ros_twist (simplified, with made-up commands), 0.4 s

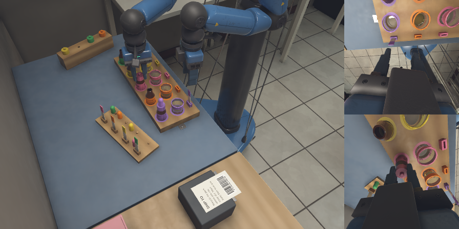R 407 121 87, 0 0 -100, -100 9 0, 27. L 260 240 144, 0 0 -100, -10 -99 0, 51. Base. Camera 555 880 792, -22 -60 -77, -94 34 0

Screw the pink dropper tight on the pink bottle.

right_twist: {linear: {x: 0.000, y: -0.002, z: 0.010}, angular: {x: 0.01, y: 0.00, z: 0.01}}
right_gripper: {position: 0.014}
left_twist: {linear: {x: 0.000, y: 0.000, z: 0.000}, angular: {x: 0.00, y: 0.00, z: 0.00}}
left_gripper: {position: 0.051}
cmd_vel: {linear: {x: 0.000, y: 0.000}, angular: {z: 0.000}}
